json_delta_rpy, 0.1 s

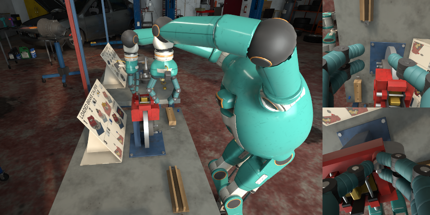R 579 -85 292, 0 0 -100, -23 -97 0, 4, tips 0 -12 145, 12 8 146, -12 10 146. L 460 169 363, 1 0 -100, 100 1 1, 30, tips 0 24 145, 12 -23 147, -12 -23 147. Base. Camera 525 795 686, -8 -87 -49, -100 9 -1

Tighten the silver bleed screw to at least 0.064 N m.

{"right": {"grip": 0.08, "thumb": {"thumb_x": 0.0, "thumb_y": -1.8, "thumb_z": 0.0}, "index": {"index_x": 0.0, "index_y": 1.7, "index_z": 0.1}, "middle": {"middle_x": 0.0, "middle_y": 1.9, "middle_z": 0.1}}}
